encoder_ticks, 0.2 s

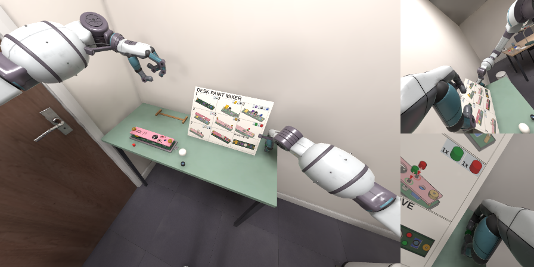R joints 57 51 -51 105 -157 71 -115, 732 -306 -1, 3 0 -100, 96 -29 3, 2, tips 24 41 133, 27 72 135, 9 54 89. L joints 103 62 -71 86 141 -74 -69, 711 279 384, 1 -42 -91, -1 91 -42, 20, tips 24 -30 133, 25 -87 135, 9 -54 92. Torso joints 484. Base. Head 9 48. Camera 192 12 646, 67 11 -74, 16 -99 0
2700,2630,1466,3240,267,2852,740,2,24,41,133,27,72,135,9,54,89,3219,2748,1246,3028,3654,1202,1264,20,24,-30,133,25,-87,135,9,-54,92,484,0,0,2048,2151,2590

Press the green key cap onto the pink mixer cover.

2713,2638,1471,3256,283,2870,734,0,25,43,132,28,69,134,9,54,85,3219,2748,1246,3028,3654,1202,1264,21,24,-29,133,26,-87,136,9,-54,93,484,0,0,2048,2150,2591
